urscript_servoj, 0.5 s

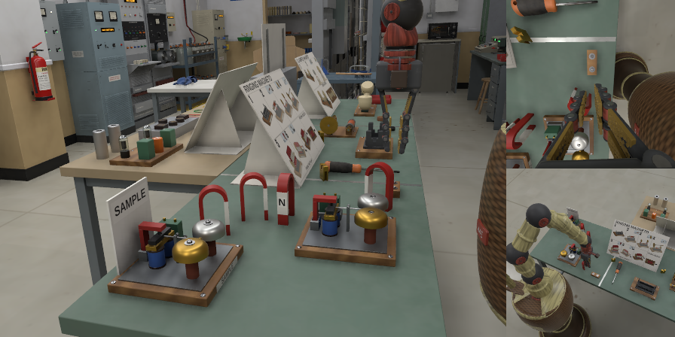R joints 34 -3 40 118 2 25 -122, 340 -200 139, 0 1 -100, -100 6 0, 15. Torso joints 319. Base. Camera 445 798 400, 21 -93 -31, -98 -20 -5
servoj([0.5858, -0.0464, 0.7004, 2.0582, 0.0324, 0.4321, -2.1264])
rq_move(225)
set_torso([0.319])
set_base([0.000, 0.000, 0.0000])

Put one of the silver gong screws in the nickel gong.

servoj([0.6433, 0.0842, 0.7823, 1.9791, 0.0028, 0.2953, -2.1244])
